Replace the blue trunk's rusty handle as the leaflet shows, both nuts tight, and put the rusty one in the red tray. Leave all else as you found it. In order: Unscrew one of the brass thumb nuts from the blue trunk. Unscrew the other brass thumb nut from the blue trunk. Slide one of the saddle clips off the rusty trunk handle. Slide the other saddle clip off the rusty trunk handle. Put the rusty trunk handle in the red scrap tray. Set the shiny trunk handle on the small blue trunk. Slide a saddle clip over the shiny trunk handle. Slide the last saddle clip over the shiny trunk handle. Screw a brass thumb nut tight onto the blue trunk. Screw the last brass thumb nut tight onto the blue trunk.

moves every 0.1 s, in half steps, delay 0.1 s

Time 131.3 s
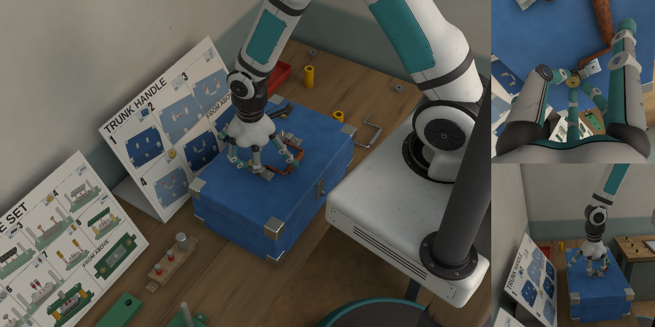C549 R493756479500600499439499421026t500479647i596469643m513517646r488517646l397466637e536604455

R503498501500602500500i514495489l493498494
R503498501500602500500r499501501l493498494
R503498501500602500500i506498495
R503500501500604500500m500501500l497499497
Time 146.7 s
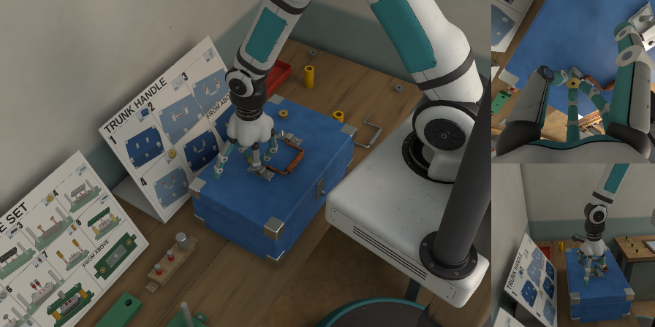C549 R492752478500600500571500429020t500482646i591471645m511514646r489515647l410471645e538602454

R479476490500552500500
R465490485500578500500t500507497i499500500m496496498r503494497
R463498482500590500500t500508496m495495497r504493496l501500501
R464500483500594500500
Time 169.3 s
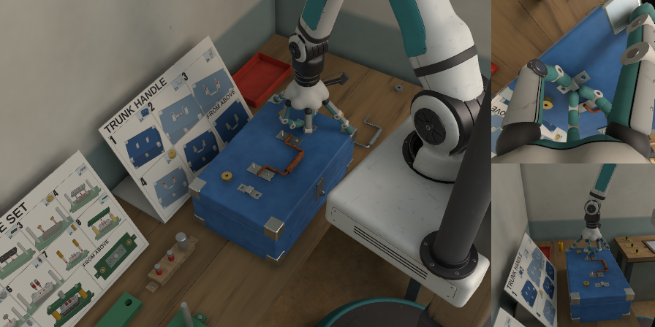C549 R526763513500600500443500418020t500481632i605466636m511515632r490514632l393466635e550607478

Ri505498496m502503500l495498496
Ri506498495
Ri505499496r499501500l496499496
Rl497499497
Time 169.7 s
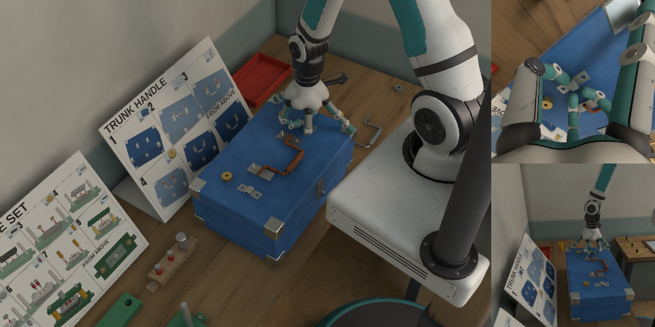C549 R526763513500600500443500418027t500479632i610464632m513518632r488517632l390464632e550607478

hold
hold
R502486499t500499500i501500499m501501500r499501500
R502474499
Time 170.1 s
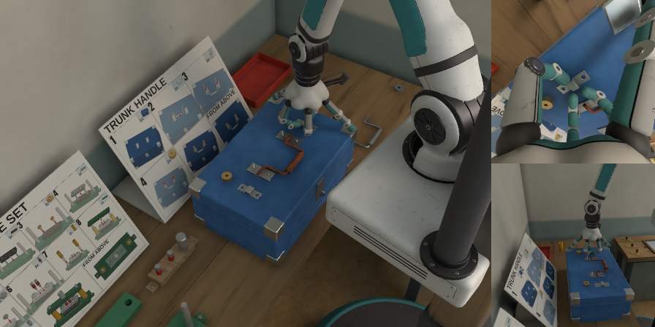C549 R526762513500600500443500418027t500478632i612464630m513518632r487518632l388464630e551607477

R502468499
R502468499500502500500
R499468488500516500500
R496468476500534500500
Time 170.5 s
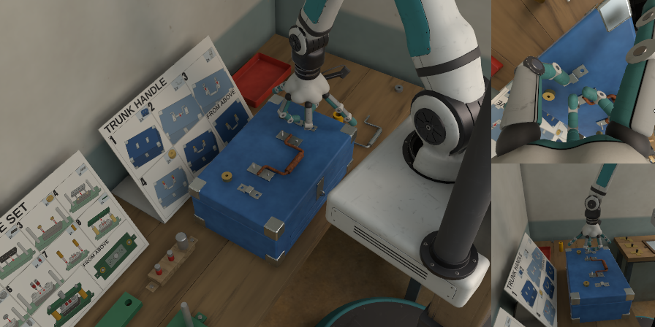C549 R526756513500600500441500419030t500478632i613464629m514519632r486518632l388464630e553602472

R490478458500558500500
R486492444500580500500
R485500440500588500500
R485500443498588501500
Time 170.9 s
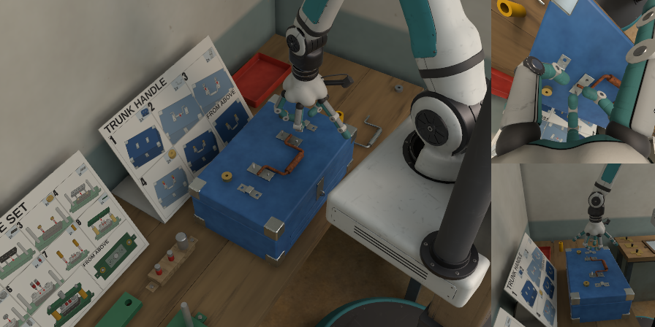C549 R523752503500600501410500456030t500478632i613464629m514519632r486518632l388464630e553599465

R487498446498588501500
R487498446500588500500
R487498443500582500500
R487498443499576503500
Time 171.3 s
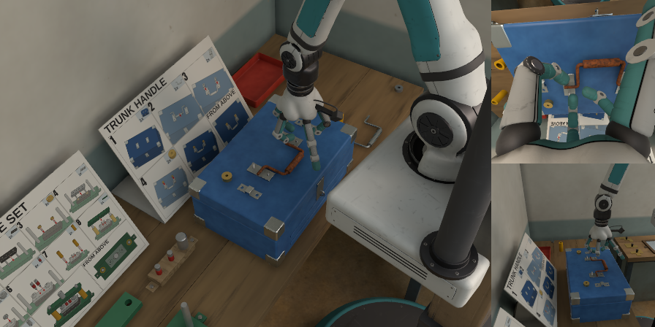C549 R520752491501600501402500520030t500478632i613464629m514519632r486518632l388464630e551597459

R490498451499560503500
R492500464498540501500
R495500479498520501500
R500498493498508501500
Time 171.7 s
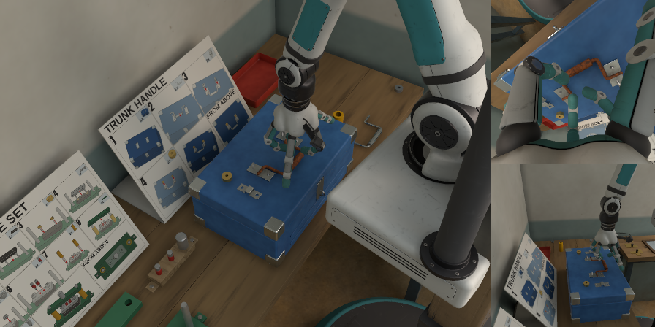C549 R517752482500600501417500556030t500478632i613464629m514519632r486518632l388464630e549596456

hold
hold
hold
hold
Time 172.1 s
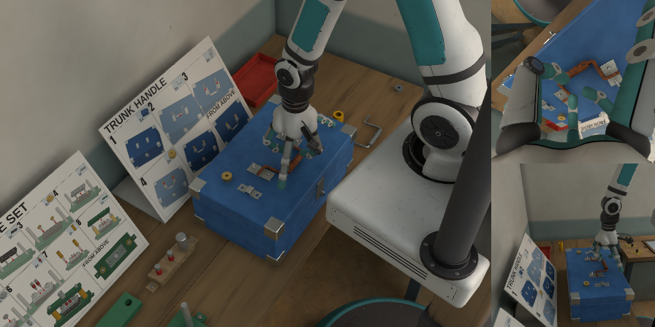C549 R517752481500600500418500557030t500478632i613464629m514519632r486518632l388464630e550596456

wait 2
R503518498
R503536498500498500500
R502540499
R500534500
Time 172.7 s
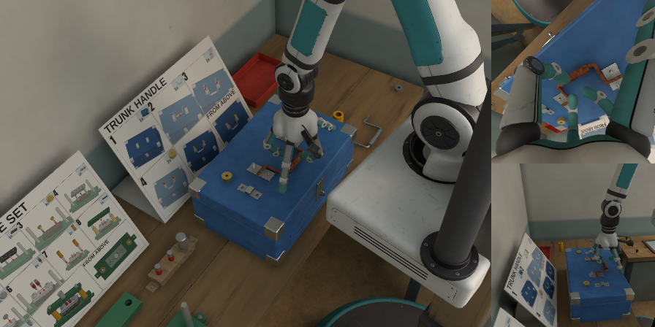C549 R517757481500600500418500557030t500478632i613464629m514519632r486518632l388464630e545600459

R502528499
R503522498
R503512498
hold
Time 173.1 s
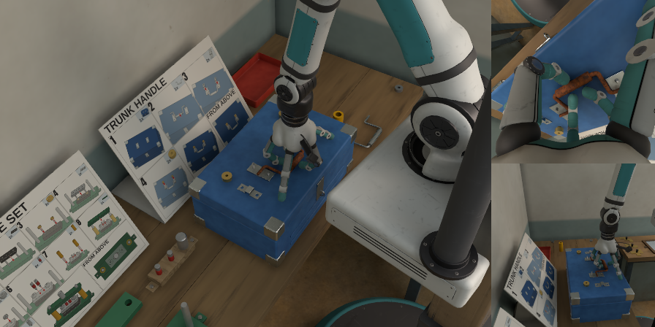C549 R517763481500600500418500557030t500478632i613464629m514519632r486518632l388464630e541603462

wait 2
Rt500503500m498497500r502498500
Rt500504500m497496500r503497500
Rt500504500
Rt500504500m497496500r503496500
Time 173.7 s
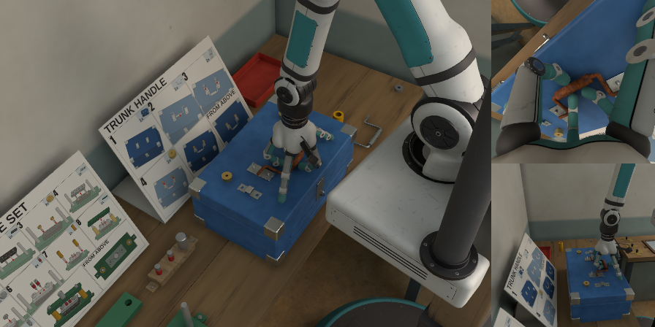C549 R517764481500600500418500557024t500480632i613464629m512516633r488517632l388464630e541603462

Rt500504500m497496500r503496500
Rt500504500m497496500
Rt500504501m497496500r503496500
Rt500499500m499499499r500499500
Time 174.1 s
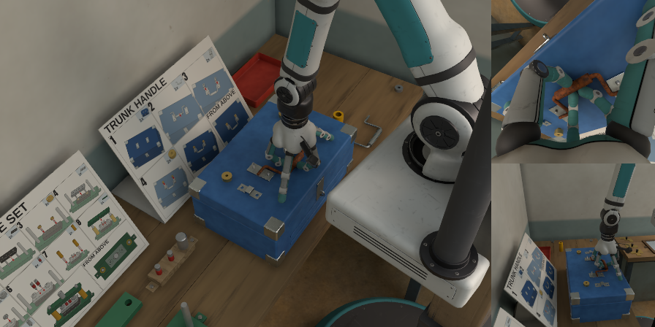C549 R517763481500600500418500557015t500485633i613464629m509513633r491513633l388464630e541603462

Rt500502498i498500502m499498497r501498498l501500501
Rt500505495i494501505m497496495r502496496l506502505
Rt500507495m497495496r503495496
Ri494502505l506502505
Ri494502505l506502505
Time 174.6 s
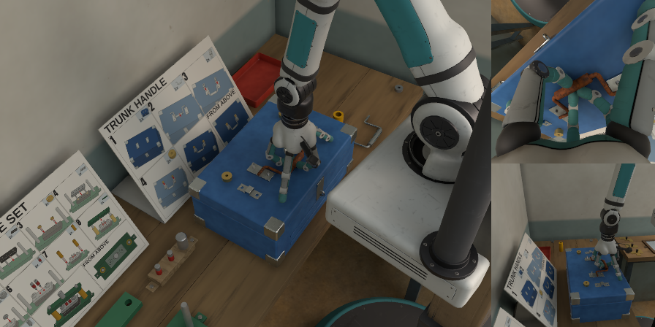C549 R517764481500600500418500557013t500485632i608465634m508512632r492512632l393465634e541603462

Ri494502505l506502505
Ri494502505m499495497l506502504
Ri494502504l506502504
Ri496502503l506502504
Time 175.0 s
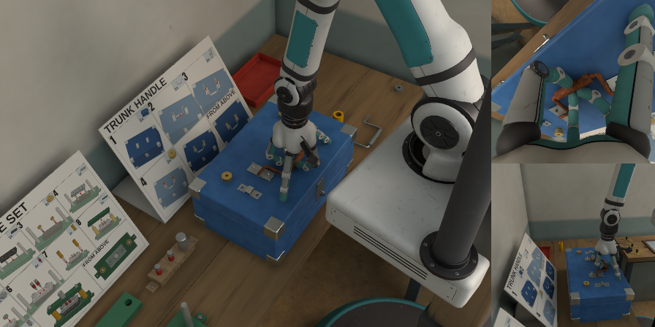C549 R517763481500600500418500557013t500485631i603466637m508512632r492512632l397466637e541603462

Ri505498496l494498495
Rl494498495
Ri506498495
Ri506498495l495498496
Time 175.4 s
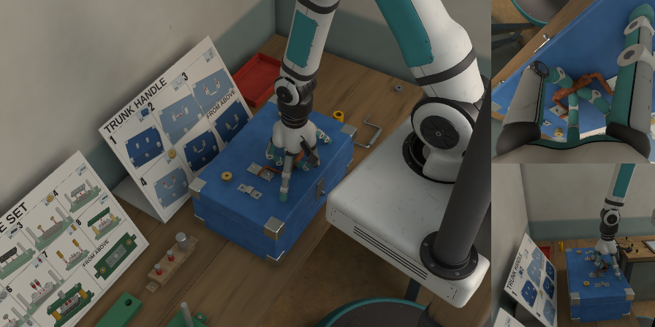C549 R517764481500600500418500557013t500485632i607465635m508512632r492512632l394465634e541603462

Ri503499497l498499499
hold
Rl499500499
hold
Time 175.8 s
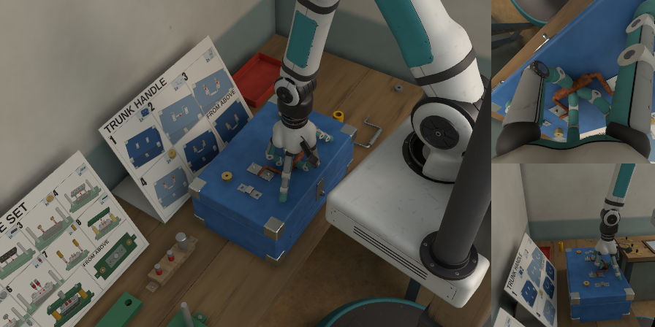C549 R517764481500600500418500557013t500485632i607465634m508512632r492512632l390464632e541603462

hold
hold
R503486501
R503474501
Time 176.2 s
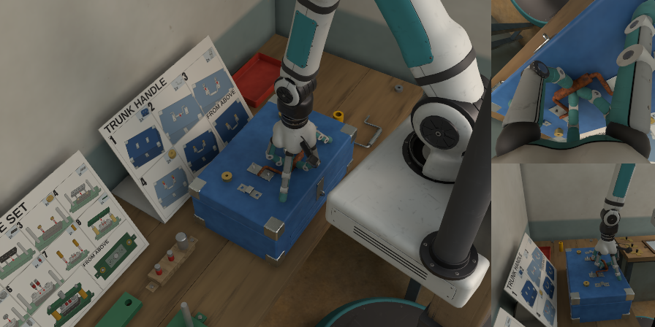C549 R517763481500600500418500557013t500485631i607465634m508512632r492512632l393465634e541603462

R504468499
R503466501
R502458506499506498500
R505452518499516498500
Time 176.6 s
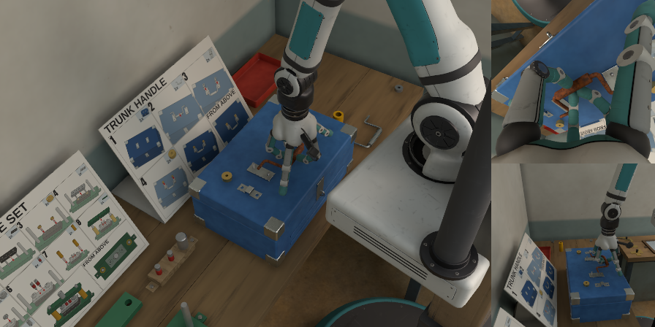C549 R517755481500600500419500558013t500485631i607465634m508512632r492512632l393465634e547598457

R513462550498528497500
R518476582497538495500
R520488603494546495500
R521496607494552495500
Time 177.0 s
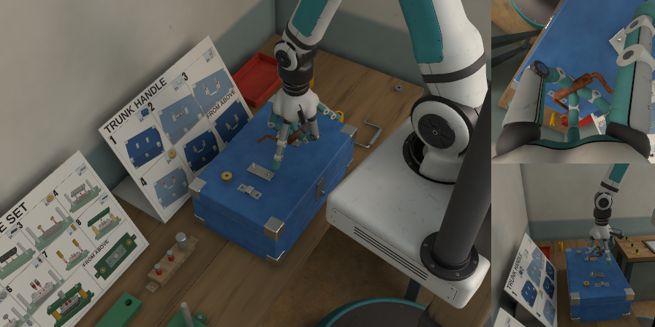C549 R520749497503600496437504578013t500485631i607465634m508512632r492512632l393465634e552598462

R521500607494558495500
R522498606493562497500
R519498604493564497500
R515498602492564498500
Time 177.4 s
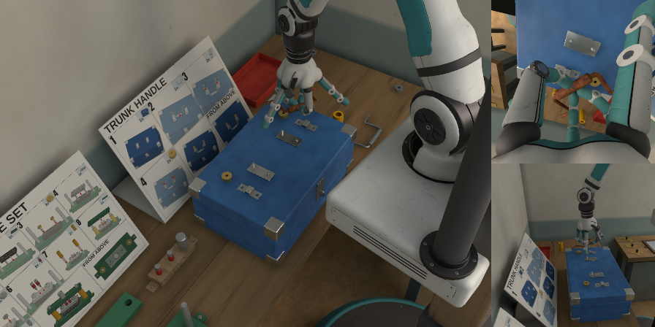C549 R524749520502599489479511597013t500485631i607465634m508512632r492512632l393465634e554604476

R507498598492564498500
R503498595493564500500
R498498592491564501500
R492498591492564503500
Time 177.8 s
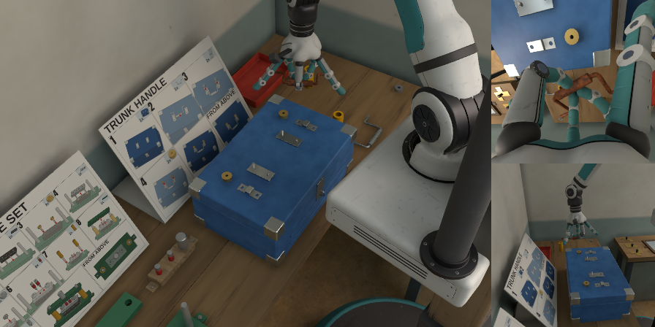C549 R524749541495598482527519595013t500485631i607465634m508512632r492512632l393465634e556614488

R485500588493564505500
R482498586493566505500
R476498585495566506500
R469498582496564508500
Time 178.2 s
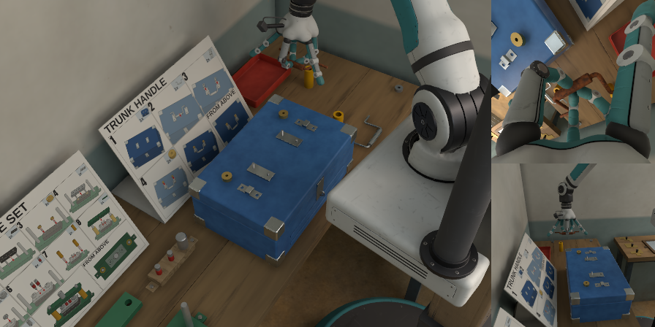C549 R519749560483597482568525569013t500485631i607465634m508512632r492512632l393465634e557624498

R465498580497564509500
R460498579497566509500
R454500578497566509500
R450502579500566510500
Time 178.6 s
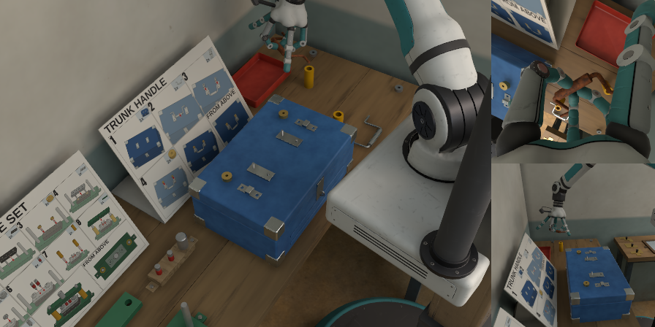C549 R510750579470595490591532528013t500485631i607465634m508512632r492513632l393465634e556634504

R447510581502564510500
R445522579502564510500
R448544573502562510500
R453562562504558509500
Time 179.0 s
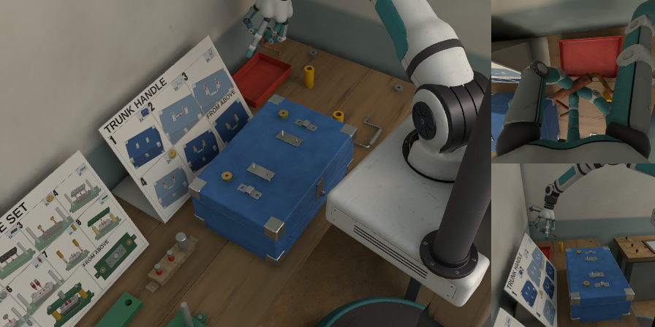C549 R498755596462592506591538483013t500485631i607465634m508512632r492513632l393465634e553648509

R463576545505552507500
R472584529506546505500
R482578513506536505500
R490566502505526504500
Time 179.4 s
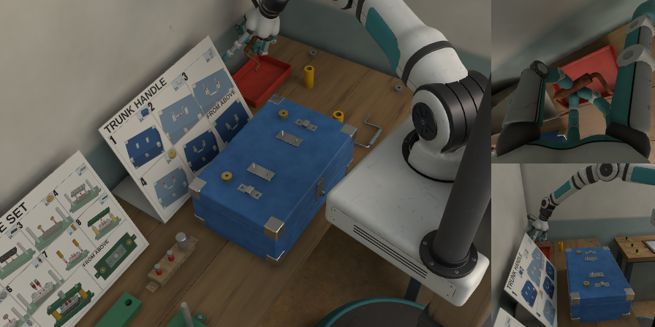C549 R491773604463590521578543454013t500486631i607465634m508512632r492513632l393465634e548662511

R494546499504518502500
R498532497503512501500
R501514497
hold
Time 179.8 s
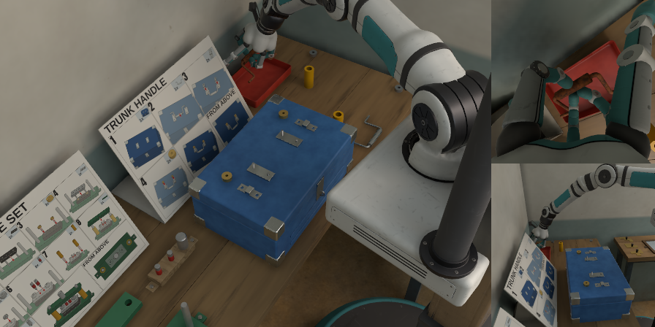C549 R491780605464590526573544447013t500486631i607465634m508512632r492513632l393465634e547667511

R501498497
hold
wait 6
R501496494
hold
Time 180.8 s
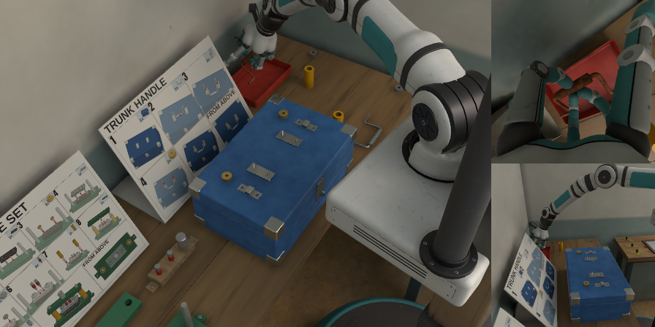C549 R490781605464590526573544448013t500486631i607465634m508512632r492513632l393465634e547667511

R501496497
hold
hold
R504512495
R507528493501498502500
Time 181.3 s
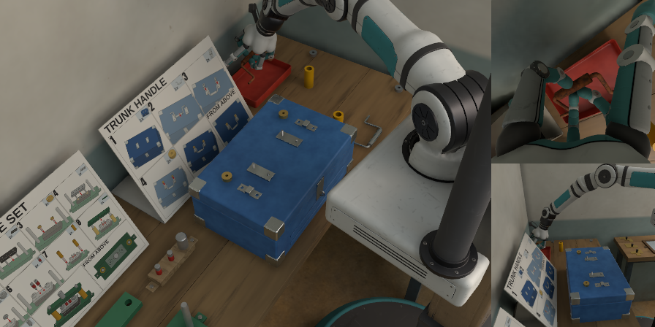C549 R490781604464590526573544448013t500486631i607465634m508512632r492513632l393465634e547667511

R509540492
R505540494500498500500
R503536493
R502524496
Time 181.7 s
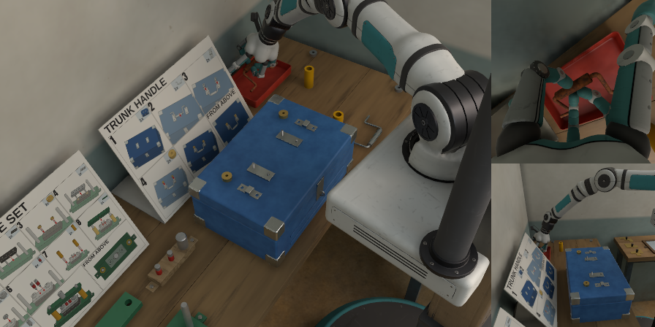C549 R491790603464590525574544449013t500486631i607465634m508512632r492513632l393465634e547674511

R502518499
R502516499
R501510497
hold
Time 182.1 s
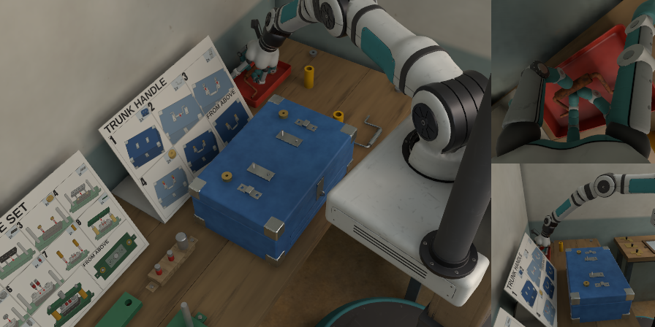C549 R492794603464590525574544449013t500485631i607465634m508512632r492513632l393465634e547678511

hold
hold
R503500498
R503504498
R501508497
